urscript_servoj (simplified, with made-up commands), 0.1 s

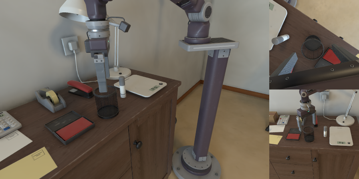R joints -31 62 24 53 -24 68 52, 564 322 138, 2 0 -100, 0 100 0, 110. Camera 492 833 353, -5 -89 -45, -100 8 -5
servoj([-0.5476, 1.0804, 0.4252, 0.9272, -0.4220, 1.1874, 0.9163])
rq_move(0)

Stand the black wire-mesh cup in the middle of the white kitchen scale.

servoj([-0.5488, 1.0969, 0.4251, 0.9026, -0.4293, 1.1885, 0.9107])
